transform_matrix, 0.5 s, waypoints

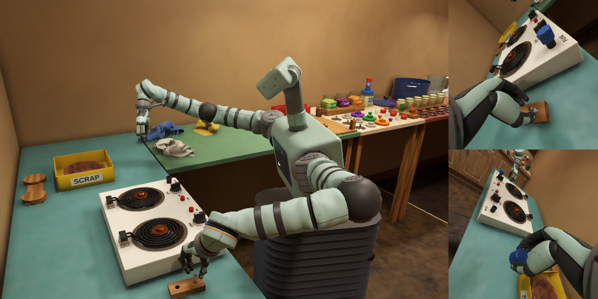R 643 -267 185, 0 0 -100, 26 97 0, 20, tips 12 22 104, 20 55 105, 5 56 105. L 462 399 53, 0 0 -100, -71 71 0, 23, tips 13 -21 104, 18 -57 105, 4 -57 105. Base. Camera 479 1085 663, -12 -92 -37, -99 12 1
right matrix: -0.967 0.257 0.003 0.643 0.257 0.967 0.002 -0.267 -0.003 0.002 -1.000 0.185; gripper: 0.020; thumb: 0.012 0.022 0.104; index: 0.020 0.055 0.105; middle: 0.005 0.056 0.105
left matrix: -0.708 -0.706 -0.003 0.462 -0.706 0.708 -0.004 0.399 0.005 -0.001 -1.000 0.053; gripper: 0.023; thumb: 0.013 -0.021 0.104; index: 0.018 -0.057 0.105; middle: 0.004 -0.057 0.105
base: 0.000 0.000 0.000

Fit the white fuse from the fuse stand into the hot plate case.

right matrix: -0.966 0.257 0.004 0.642 0.257 0.966 0.002 -0.267 -0.004 0.003 -1.000 0.185; gripper: 0.005; thumb: 0.014 0.041 0.098; index: 0.018 0.046 0.102; middle: 0.005 0.046 0.102
left matrix: -0.708 -0.706 -0.003 0.462 -0.706 0.708 -0.002 0.398 0.004 0.000 -1.000 0.041; gripper: 0.017; thumb: 0.013 -0.025 0.104; index: 0.018 -0.053 0.105; middle: 0.004 -0.052 0.105
base: 0.000 0.000 0.001
